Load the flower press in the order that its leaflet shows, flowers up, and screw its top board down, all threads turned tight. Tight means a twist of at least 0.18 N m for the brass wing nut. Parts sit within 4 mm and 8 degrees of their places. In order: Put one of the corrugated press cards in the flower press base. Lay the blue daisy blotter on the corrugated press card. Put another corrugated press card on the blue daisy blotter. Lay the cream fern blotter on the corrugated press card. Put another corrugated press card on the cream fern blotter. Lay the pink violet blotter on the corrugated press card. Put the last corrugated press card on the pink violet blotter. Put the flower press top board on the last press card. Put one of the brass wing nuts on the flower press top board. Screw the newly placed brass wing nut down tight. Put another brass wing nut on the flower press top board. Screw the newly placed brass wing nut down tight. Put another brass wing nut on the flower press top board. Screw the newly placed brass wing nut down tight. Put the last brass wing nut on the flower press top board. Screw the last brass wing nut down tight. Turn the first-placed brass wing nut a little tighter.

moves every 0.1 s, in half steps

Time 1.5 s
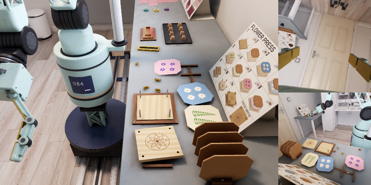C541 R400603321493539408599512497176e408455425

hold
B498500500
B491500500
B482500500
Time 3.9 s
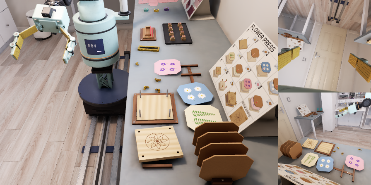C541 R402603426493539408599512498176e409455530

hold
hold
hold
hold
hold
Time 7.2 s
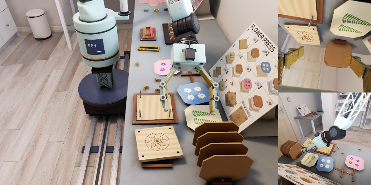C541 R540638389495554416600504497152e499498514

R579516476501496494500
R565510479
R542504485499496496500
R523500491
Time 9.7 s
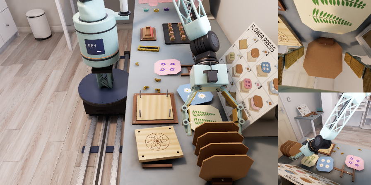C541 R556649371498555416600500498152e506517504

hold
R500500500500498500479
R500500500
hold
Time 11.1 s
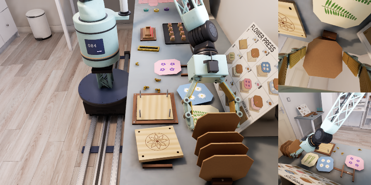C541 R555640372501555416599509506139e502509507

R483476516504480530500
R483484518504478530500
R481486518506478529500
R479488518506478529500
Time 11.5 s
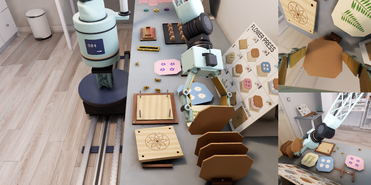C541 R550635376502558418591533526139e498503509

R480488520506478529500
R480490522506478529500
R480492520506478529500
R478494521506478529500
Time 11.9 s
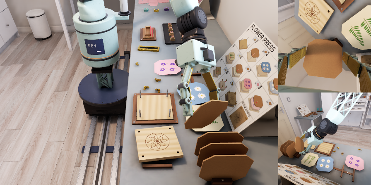C541 R546633381503561421575551542139e494497512

R478494521506476529500
R478494521504476528500
R478494521504478528500
R478498521506478527500
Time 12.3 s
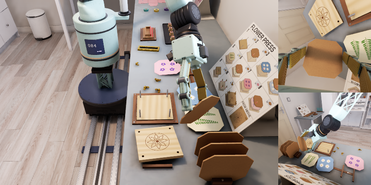C541 R542632385504563422556563554139e490492514

R478498523506476529500
R478496523506476527500
R478498523506476527500
R478500521504476528500
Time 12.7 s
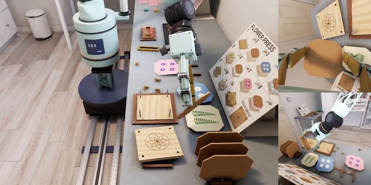C541 R536631390505566425527571565139e487487516

R478500521504476528500
R478500521506476527500
R478500521506476527500
R476502523506474527500
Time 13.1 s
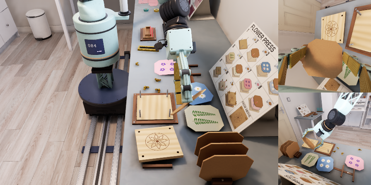C541 R532631395505569428498572569139e484483518

R476502523506474527500
R478502521506476527500
R478504523506476527500
R478504523506474527500
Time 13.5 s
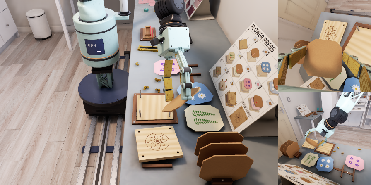C541 R527632400504572431470567568139e481480520

R478502523505474525500
R478506521505474525500
R478506521505474525500
R478508521505474525500
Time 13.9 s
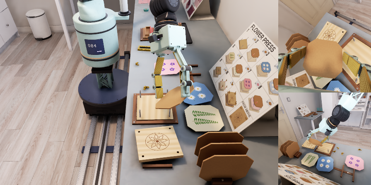C541 R522633404504575434444556561139e478477521

R476508523505474525500
R478508523505474525500
R478508521505472525500
R478510521505472525500
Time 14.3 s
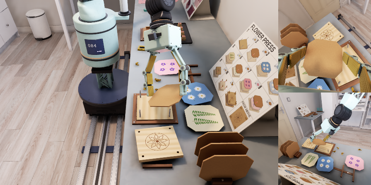C541 R517634409503577437422542547139e476475522

R478510521505474525500
R480512522507474525500
R480516520507472525500
R480516520507472523500
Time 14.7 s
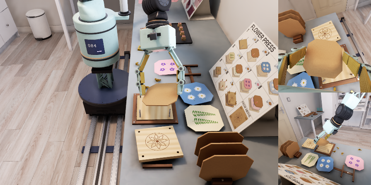C541 R513637413502580440408524530139e474474523

R482516520507472523500
R481518518507472523500
R483522516507472523500
R486520513506476519500
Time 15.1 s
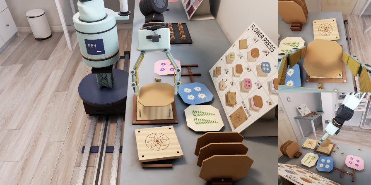C541 R509641417500583444401507509139e473474522

R490516510505482515500
R491512508502488510500
R495508505501494506500
hold
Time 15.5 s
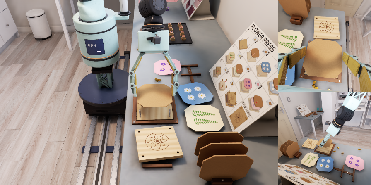C541 R508643418499583445400500501139e473475521

R500500500
hold
hold
R500512500
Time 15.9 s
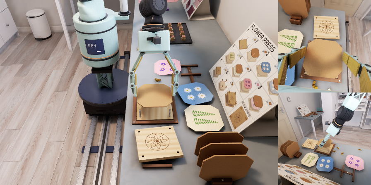C541 R508643418499584445400500502139e473475521

R500526500
R500532500498500500500
R500528500
R500530500
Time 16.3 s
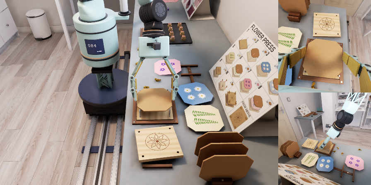C541 R508650418499583445400500502139e475478518

R500536500
R500536500
R500534500
R500526500
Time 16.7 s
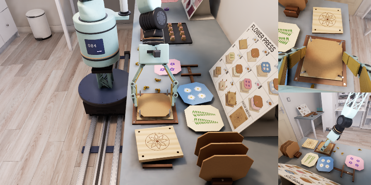C541 R508658418499583445400500502139e478483514

R502512500
R500504502
R500502500500500500513
R500502500
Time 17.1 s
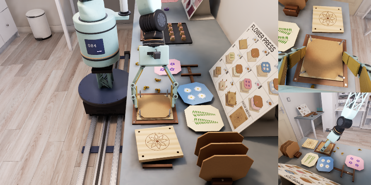C541 R508659418499583444400500502139e479485513

hold
hold
hold
hold
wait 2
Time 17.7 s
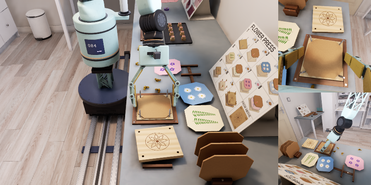C541 R508659418499583444400500502152e479485513

R508482500500494492500
R517466505501488485500
R520458510503486485500
R525464513505484485500
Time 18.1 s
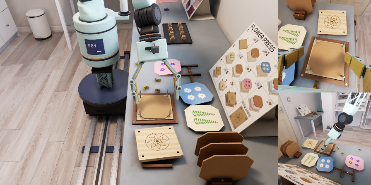C541 R512652420510583446401508494152e474480516

R527466515507486486500
R530470516508488488500
R532474518508488490500
R530478516507490493500
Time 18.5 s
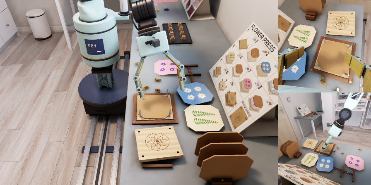C541 R517646424521585451402516486152e470475519

R532480516507490494500
R538484517507490496500
R539482521508492498500
R541484522506492499500
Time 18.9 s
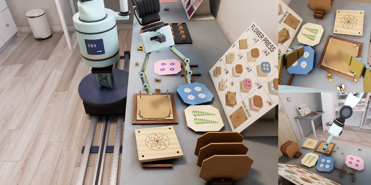C541 R525643428525586456404518481152e469473522

R536490517504494501500
R533492514502494502500
R531492514502496502500
R527494513503498504500
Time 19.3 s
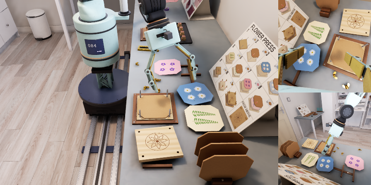C541 R530642431526587459404518477152e472472524

R525496511501498504500
R527496511499498506500
R527498513
R530502516497500507500
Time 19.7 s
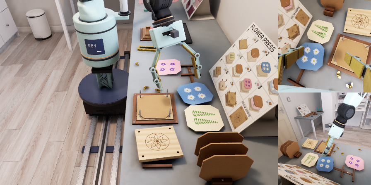C541 R535642434525588460404516476152e474472525

R535502520496500509500
R539502521494500509500
R547504521492500510500
R551506520490500510500
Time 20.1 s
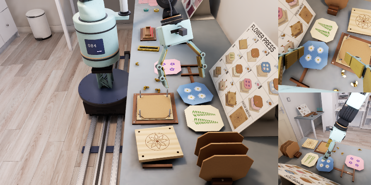C541 R542643437520588458404510475152e480473528

R553508522488500511500
R551512520488500511500
R542514514487500507500
R532514508489500504500
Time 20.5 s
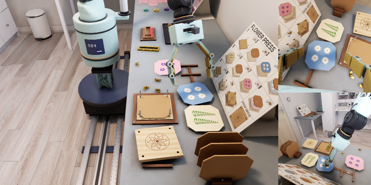C541 R551646441515586451403502474152e491476533

R524510505492498502500
R515506503494498501500
R506502501
hold
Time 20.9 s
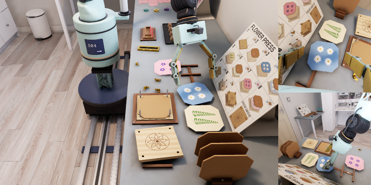C541 R554647442514584448404500473152e495478534

hold
hold
R501520496
R502538489
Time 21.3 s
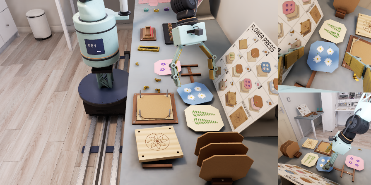C541 R554649441514584448404500473152e496479533

R503548485
R503540487
R504534489
R504524491
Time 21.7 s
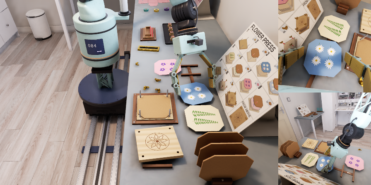C541 R555658439514584448404500473152e499486528

R503514495
R502506498
hold
hold
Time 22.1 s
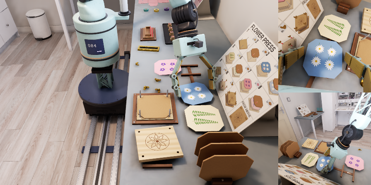C541 R555659438515584448404500473152e500488527

hold
R500500500500502500479
hold
hold
hold
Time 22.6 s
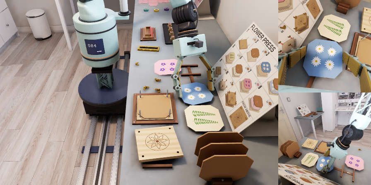C541 R555659438514584448403500474140e500488527

hold
hold
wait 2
R491478496498502498490
R480454492497504496500
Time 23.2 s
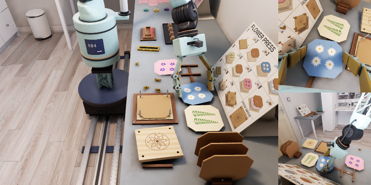C541 R555658438514584447403500475139e499487527

R462436485497508496500
R445438479498510498500
R427444470498512500500
R415452464500516500500
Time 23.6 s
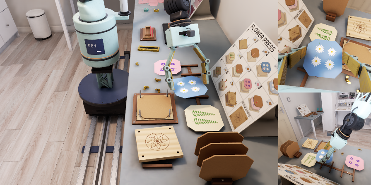C541 R546646434513582445402502480138e489477530

R407468462500516502500
R402478461500516502500
R402494461501518504500
R404506460503518504500
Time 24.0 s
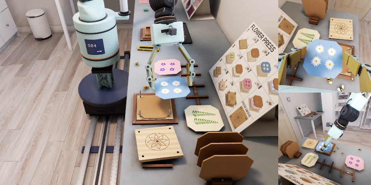C541 R523639425506583444400503492138e478473527

R418516468503514505500
R436520474503512504500
R462516485501508504500
R480510492
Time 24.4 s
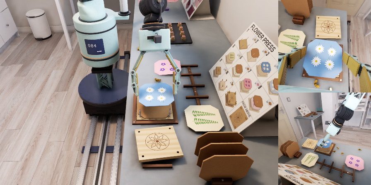C541 R509642419501584446400501500138e473474522

R491504498
R498502498500502500500
R500502502500502500500
hold
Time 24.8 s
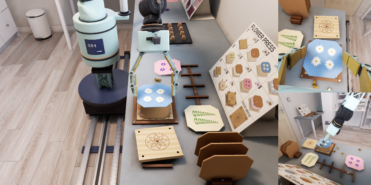C541 R508643418499584446400500502138e473475521

R500500500
R500502500
R500512500
R502524498
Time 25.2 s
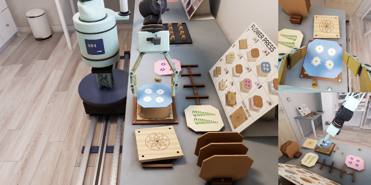C541 R508644419499584446400500502138e473475521

R502530498
R500530500
R500530500
R500532500
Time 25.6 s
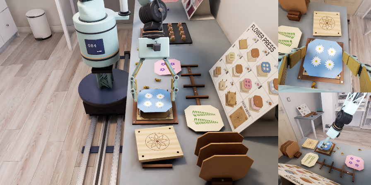C541 R508651418499584446400500502138e476479517

R500532500
R500528500
R500522500
R500512500
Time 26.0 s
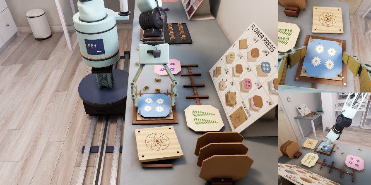C541 R508657418499584446400500502138e478483514

R500504500
R500502500500500500513
hold
hold
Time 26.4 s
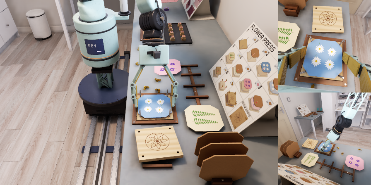C541 R508658418499584446400500502144e478484513

hold
hold
hold
R505492495497490507500
R511484492497478515500
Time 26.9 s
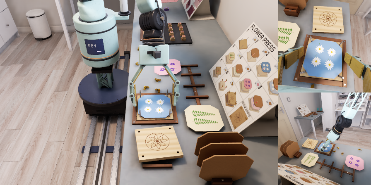C541 R508657418499584445400498499152e478484514

R514478489496472519500
R516478487494472522500
R518480486495470524500
R520482488495470524500
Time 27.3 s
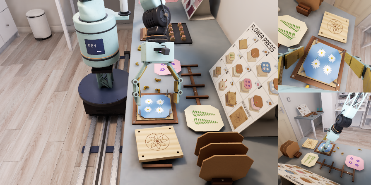C541 R512653415498582442404482477152e479483516

R522480485495470524500
R523482485495472524500
R521484483495472524500
R521486483495472524500
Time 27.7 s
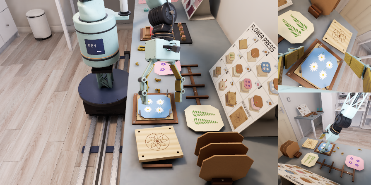C541 R516649413497580440415466460152e482483517

R521484483495472524500
R523486485495470524500
R523486483495472524500
R523488481495472524500
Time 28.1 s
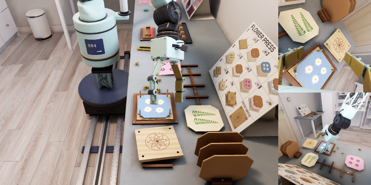C541 R521646409497577436436449442152e484484518

R523488483495472526500
R523488483495472526500
R525490483495472526500
R525490483495472526500
